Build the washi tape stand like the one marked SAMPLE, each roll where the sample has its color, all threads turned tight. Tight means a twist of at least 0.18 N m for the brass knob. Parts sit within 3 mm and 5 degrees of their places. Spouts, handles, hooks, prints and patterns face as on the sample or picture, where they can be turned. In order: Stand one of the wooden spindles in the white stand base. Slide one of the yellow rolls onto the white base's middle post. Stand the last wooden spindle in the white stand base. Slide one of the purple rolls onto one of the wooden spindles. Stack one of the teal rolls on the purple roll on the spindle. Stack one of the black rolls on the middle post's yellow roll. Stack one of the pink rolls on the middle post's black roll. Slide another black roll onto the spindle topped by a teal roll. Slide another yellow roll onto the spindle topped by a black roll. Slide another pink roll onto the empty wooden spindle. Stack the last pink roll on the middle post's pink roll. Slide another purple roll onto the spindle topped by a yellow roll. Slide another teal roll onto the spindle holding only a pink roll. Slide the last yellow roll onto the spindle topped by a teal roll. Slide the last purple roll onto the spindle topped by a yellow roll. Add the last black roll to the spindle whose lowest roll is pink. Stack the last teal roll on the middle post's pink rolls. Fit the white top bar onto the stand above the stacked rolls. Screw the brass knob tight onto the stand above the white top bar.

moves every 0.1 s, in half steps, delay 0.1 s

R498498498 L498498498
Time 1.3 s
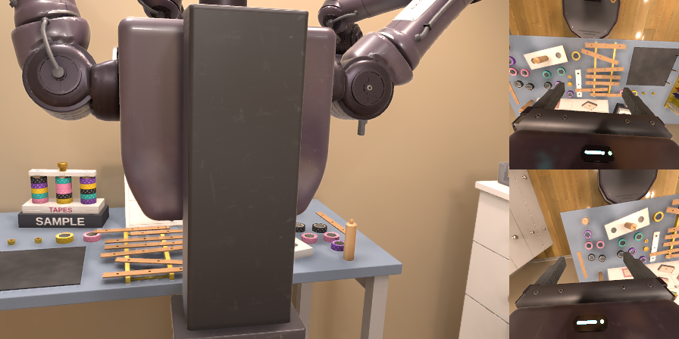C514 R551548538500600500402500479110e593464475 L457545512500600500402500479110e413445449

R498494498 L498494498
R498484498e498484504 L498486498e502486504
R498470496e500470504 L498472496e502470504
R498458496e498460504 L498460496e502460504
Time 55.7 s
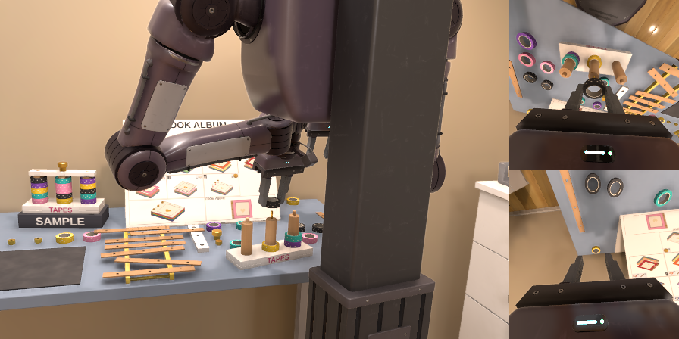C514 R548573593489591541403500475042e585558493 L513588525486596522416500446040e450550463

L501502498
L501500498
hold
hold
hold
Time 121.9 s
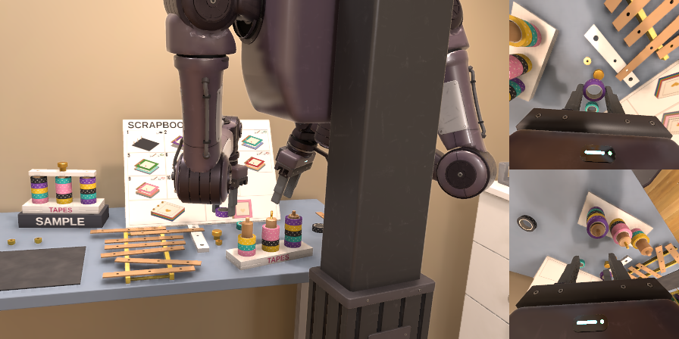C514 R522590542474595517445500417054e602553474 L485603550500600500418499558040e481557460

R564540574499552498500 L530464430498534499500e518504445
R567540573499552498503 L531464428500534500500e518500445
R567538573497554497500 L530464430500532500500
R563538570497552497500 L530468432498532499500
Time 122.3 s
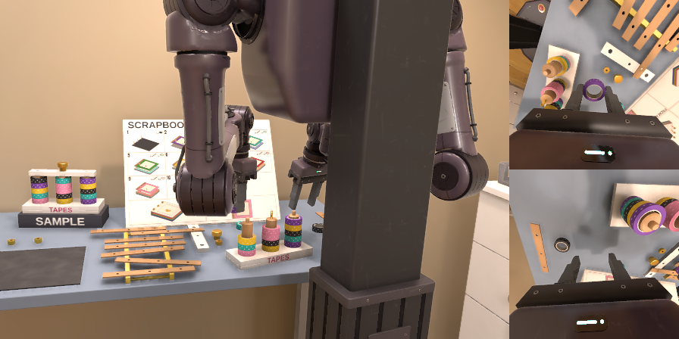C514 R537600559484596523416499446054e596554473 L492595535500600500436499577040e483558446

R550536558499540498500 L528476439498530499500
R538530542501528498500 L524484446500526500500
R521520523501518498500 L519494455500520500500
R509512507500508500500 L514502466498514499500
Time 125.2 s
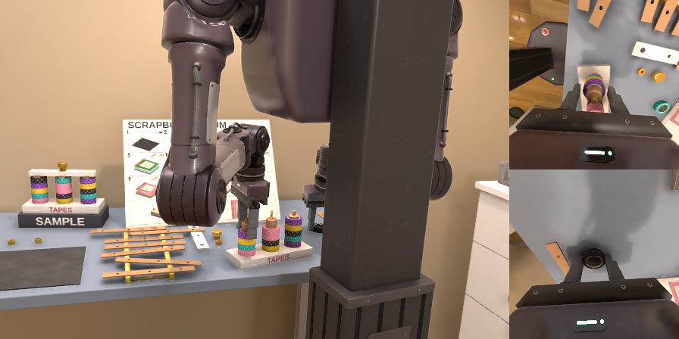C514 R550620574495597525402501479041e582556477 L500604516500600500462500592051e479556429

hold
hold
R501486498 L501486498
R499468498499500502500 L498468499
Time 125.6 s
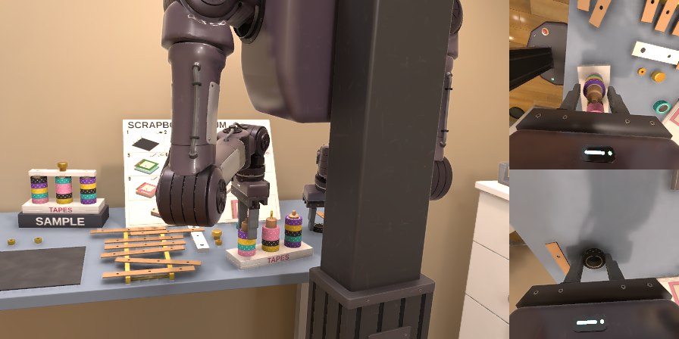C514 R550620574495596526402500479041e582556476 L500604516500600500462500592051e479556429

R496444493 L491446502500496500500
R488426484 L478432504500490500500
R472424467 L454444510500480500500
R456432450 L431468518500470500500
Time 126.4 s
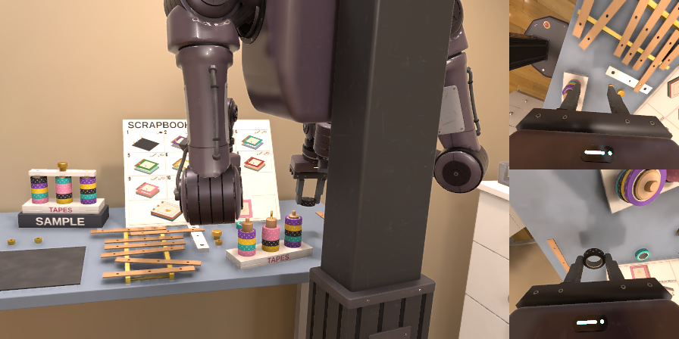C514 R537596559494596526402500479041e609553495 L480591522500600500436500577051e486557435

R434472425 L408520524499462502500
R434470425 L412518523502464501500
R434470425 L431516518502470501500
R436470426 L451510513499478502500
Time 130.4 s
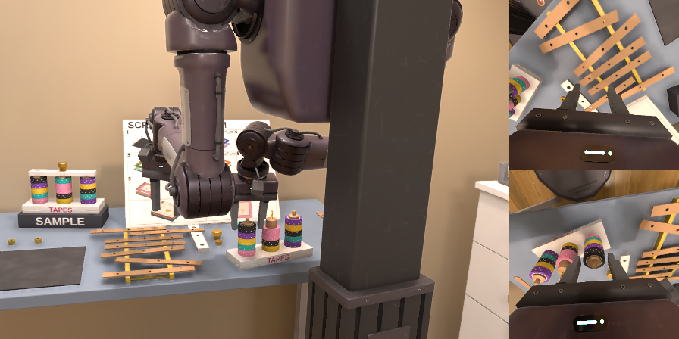C514 R500599517494597525402500479051e588552522 L452598530500600500410500544051e482558446

R498480564500506500503 L501500498
R497496582500508500500
R496510593500508500504
R495516596502508501500
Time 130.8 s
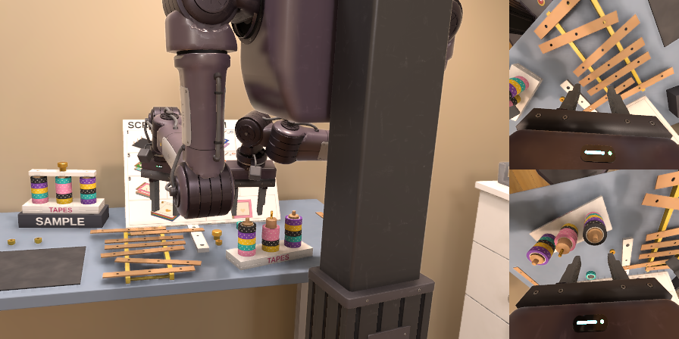C514 R499595530496597525402500483051e589553520 L451598530500600500410500544051e482558446

R495520596502510501506
R495520596502510501500
R496520595502508501504
R496524593502508501500
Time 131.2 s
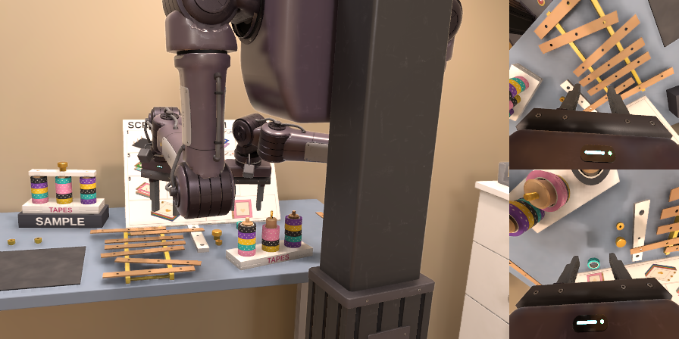C514 R498600552497597525401500490057e584555515 L451598530500600500410500544051e482558446

R496528586500508500500
R497528562502506501500
R498528537502504501500
R499520518
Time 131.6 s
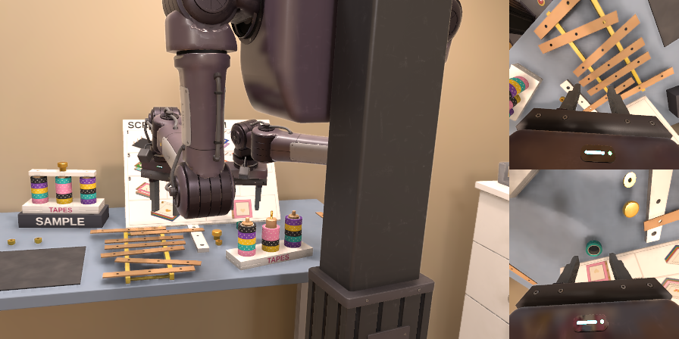C514 R497606570499597525400500495057e576555513 L451598530500600500410500544051e482558446

R498510506
R500504500
hold
hold
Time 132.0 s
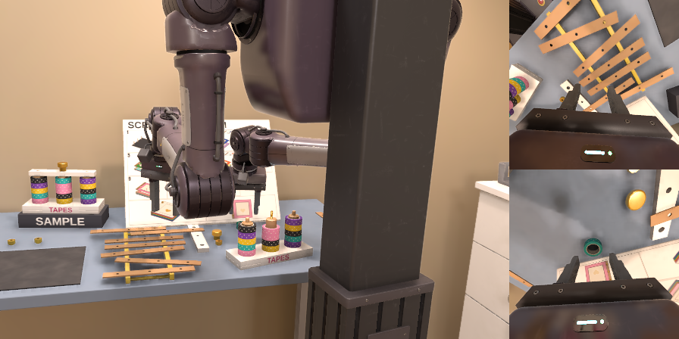C514 R497610573499597526400500496057e573555512 L451598530500600500410500544051e482558446

hold
hold
R504512501
R504526501
R502536501
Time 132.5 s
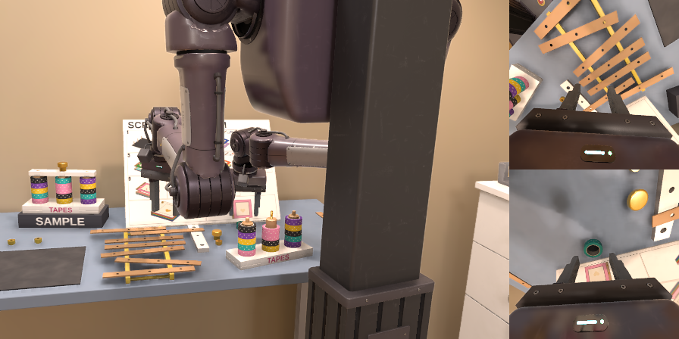C514 R497612573499597526400500496057e573555512 L451598530500600500410500544051e482558446

R502538501
R502530499
R501518498501500502500
hold
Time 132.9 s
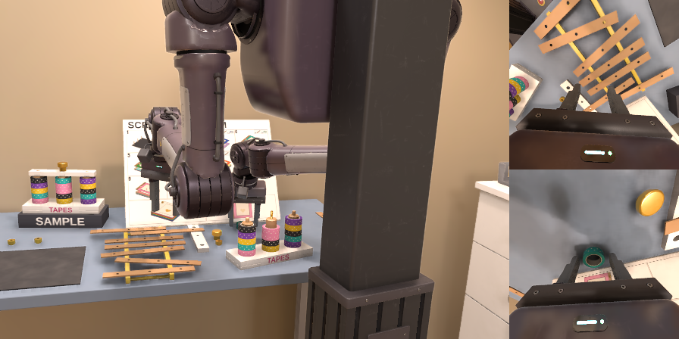C514 R497619573499597526400500496057e571556510 L451598530500600500410500544051e482558446

R502500499
hold
R502498499500500500481
hold
hold
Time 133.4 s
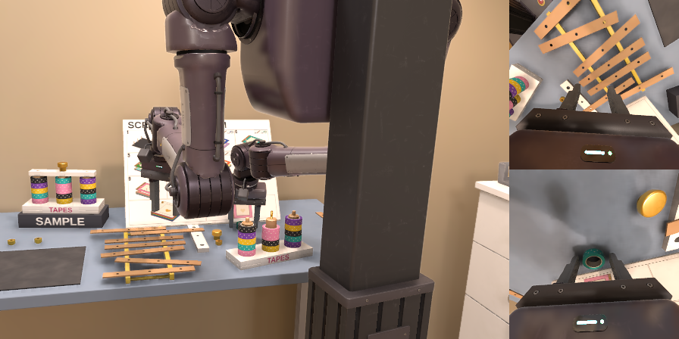C514 R497620573498597526400499496057e572556509 L451598530500600500410500544051e482558446

hold
hold
R502498501500500500497
hold
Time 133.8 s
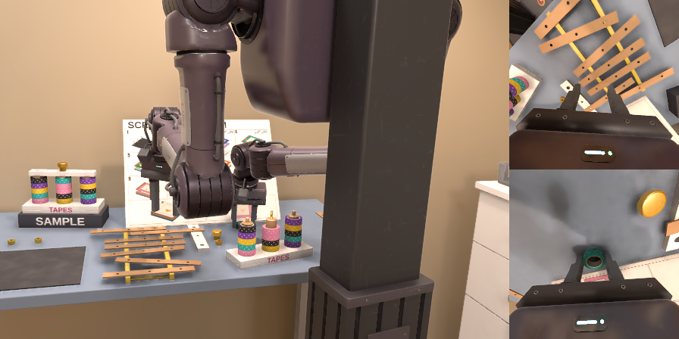C514 R497620573499597526400500496040e572556509 L451598530500600500410500544051e482558446

R501498498
hold
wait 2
R503486497
R505470491
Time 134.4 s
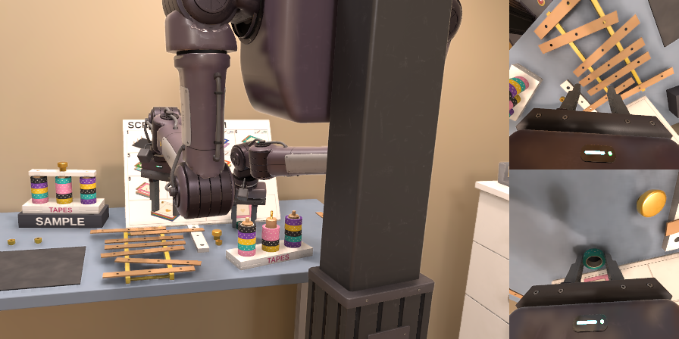C514 R497620573499597526400500496040e571556509 L451598530500600500410500544051e482558446

R512452472
R518438451
R525438434
R528442423
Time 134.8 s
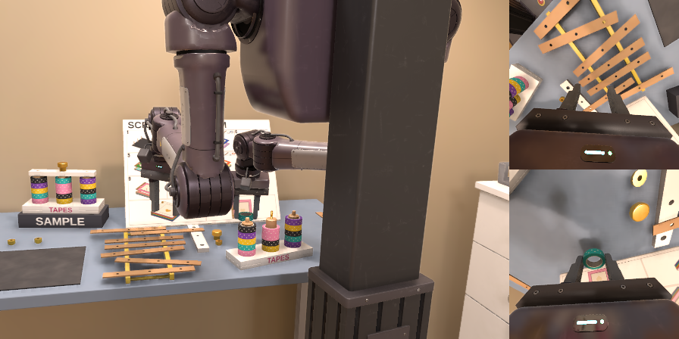C514 R499610568498597526400499496040e578556510 L451598530500600500410500544051e482558446

R530446417
R530450417
R530450415
R529450415
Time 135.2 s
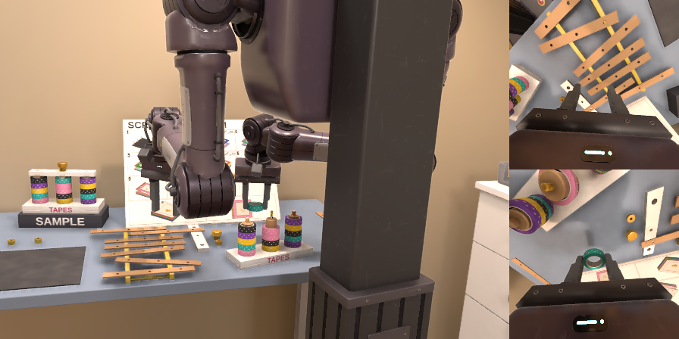C514 R505598550498596526400499496040e591554517 L451598530500600500410500544051e482558446

R530452415
R529458419e513474548
R523476434
R518496453
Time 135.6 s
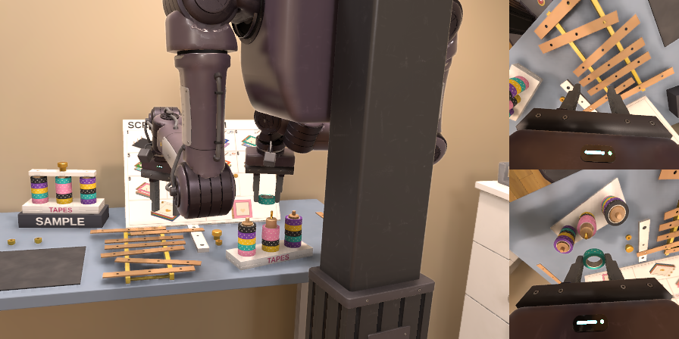C514 R512587532498596526400499496040e598548528 L451598530500600500410500544051e482558446

R510506474
R503508490
hold
R501502498
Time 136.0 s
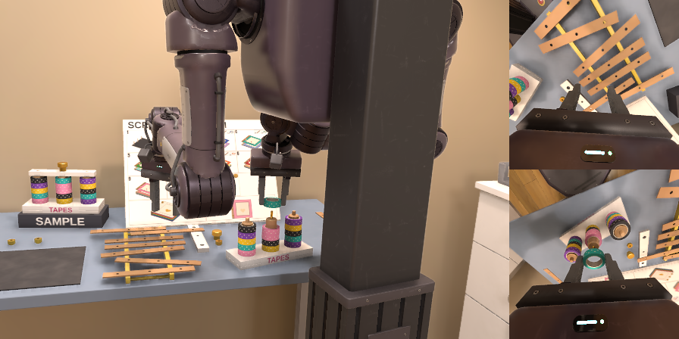C514 R514588525498597526400499496040e599547530 L451598530500600500410500544051e482558446

hold
hold
hold
R501510496501500498500
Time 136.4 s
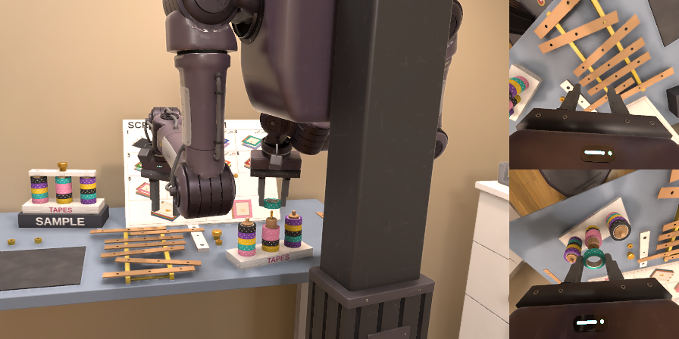C514 R514588525498597526400500496040e599547530 L451598530500600500410500544051e482558446

R502522494
R501528496
R501532498
R501534498
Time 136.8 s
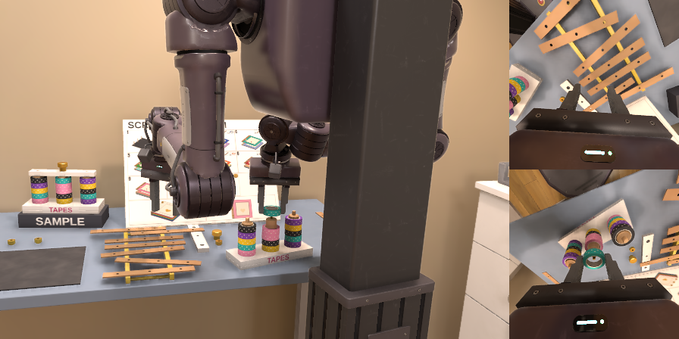C514 R514593525500597526400501496040e599548528 L451598530500600500410500544051e482558446

R501532498
R501524498
R501514498500500500511
R501506498
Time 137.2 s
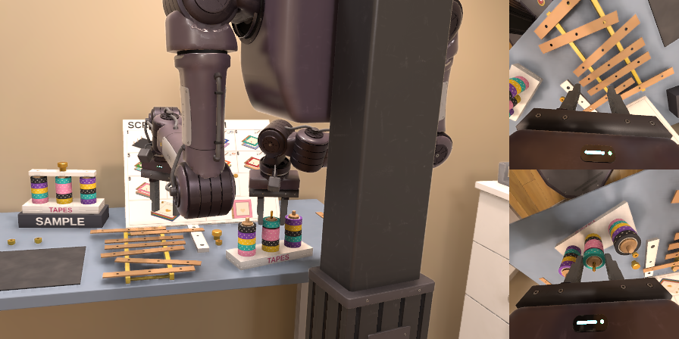C514 R514600525499597526400501496040e600549525 L451598530500600500410500544051e482558446

hold
hold
R502498499
hold
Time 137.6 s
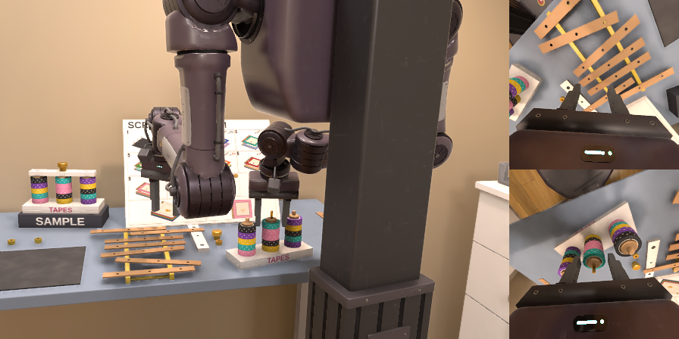C514 R514600525499597526400501496051e600549524 L451598530500600500410500544051e482558446

hold
hold
R499486504500498500500 L505502505500506500500
R494472515499494502500 L508508515500516500494
R484456535499486502500 L512516530499530502500
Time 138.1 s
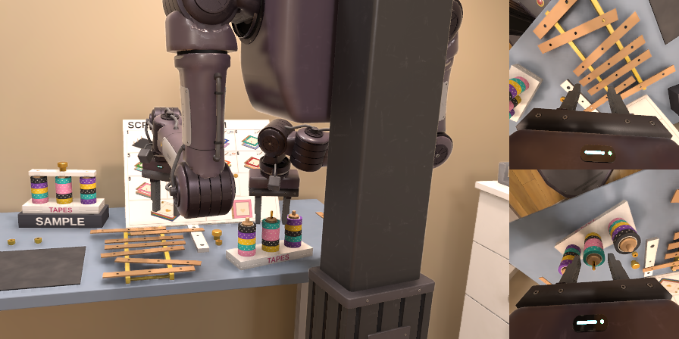C514 R514598526499597526400500495051e600549524 L452598531500600500412500547051e482558447

R478444550500478500500 L517522544499540502489
R478450550500478500500 L518526553500548500500
R480462540502482501500 L520528555500552500495
R489474524502488501500 L520528554499552502500
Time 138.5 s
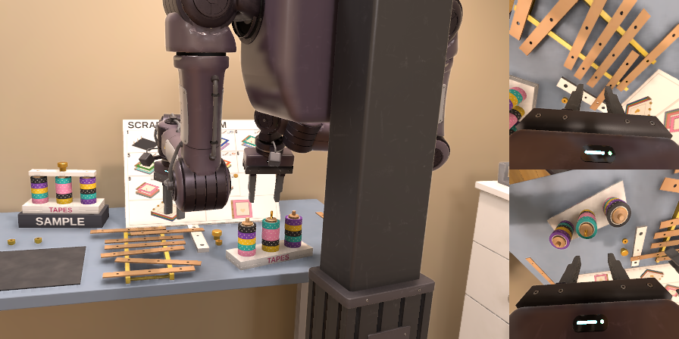C514 R509588536495597525402500480051e598551522 L455604542499600499431500573035e480558454

R493486510 L519526549499550502500
R497494503500498500500 L516520540500540500500
L513514529500526500497
L508508517502516501500
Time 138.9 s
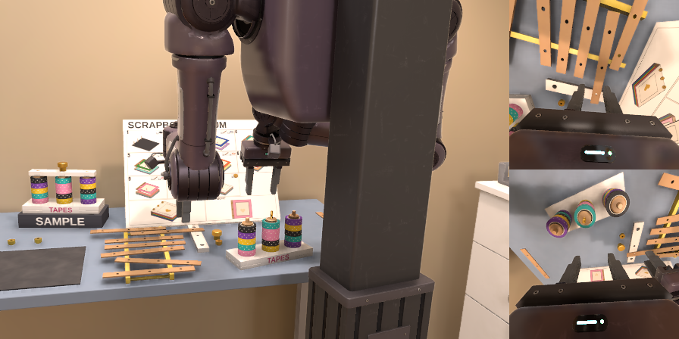C514 R508585539494597525403500476051e597551522 L459609552498600498459501591032e477556464

L504502507502508501500
L502500501500504500500
R501498498
L500498500
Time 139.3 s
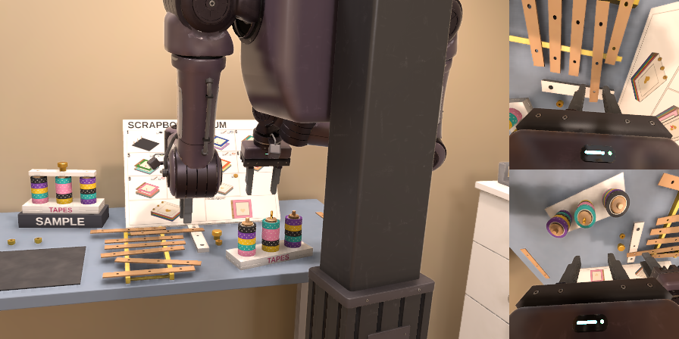C514 R508585539494597525403500476051e597551522 L460610554498600499465500594032e476556466

hold
hold
hold
L500510500
L499522502
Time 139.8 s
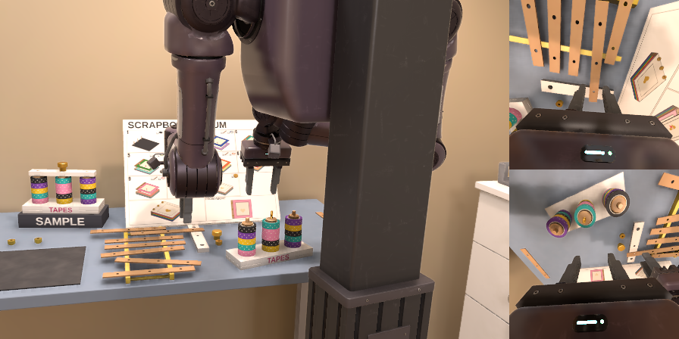C514 R508585539494597525403500476051e597551522 L460610554498600499465500594032e476556466

L499532502
L500536500
L501528498502498499500
L501514498
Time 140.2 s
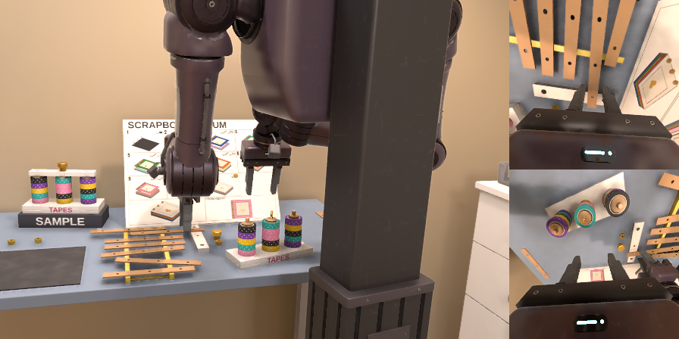C514 R508585539494597525403500476051e597551522 L459617555498600499465501594032e474555467

L501504498500500500500
L501500498
hold
L501500498500500500485
